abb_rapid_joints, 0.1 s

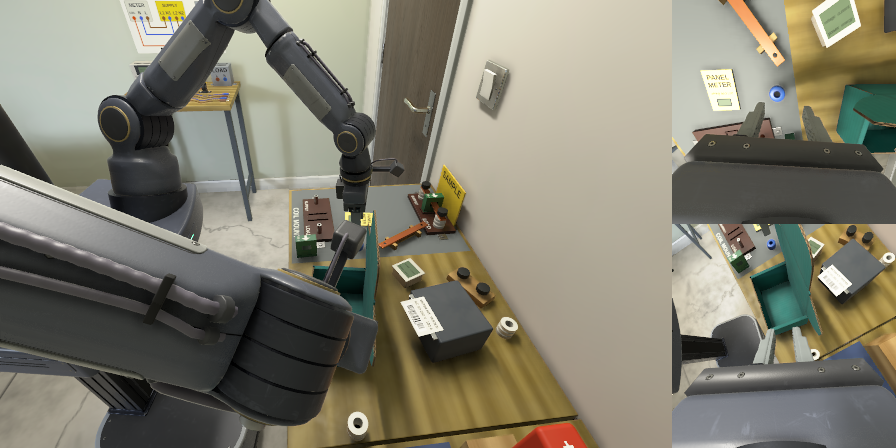R joints 16 30 6 90 15 60 -93, 511 -205 224, 8 58 -81, 96 -26 -9, 24. L joints -9 49 -5 86 -24 44 17, 554 151 99, 9 -1 -100, -10 -100 0, 54. Torso joints 576. Base. Camera 527 -431 579, -3 77 -64, 100 6 1
T_ROB_R: MoveAbsJ [16.1,29.9,5.8,89.8,15.4,59.5,-93.0], vmax, fine, tool0;
T_ROB_R: g_MoveTo 24.3;
T_ROB_L: MoveAbsJ [-9.4,49.2,-4.9,86.4,-23.6,43.8,16.8], vmax, fine, tool0;
T_ROB_L: g_MoveTo 54.3;
Set_torso [575.9];
Set_base [0.0,0.0,0.0];

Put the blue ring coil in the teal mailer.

T_ROB_R: MoveAbsJ [20.7,39.7,8.2,77.8,15.5,66.1,-103.6], vmax, fine, tool0;
T_ROB_L: MoveAbsJ [-7.3,49.5,-4.3,85.3,-23.8,44.1,13.6], vmax, fine, tool0;
Set_base [-0.1,0.0,0.0];
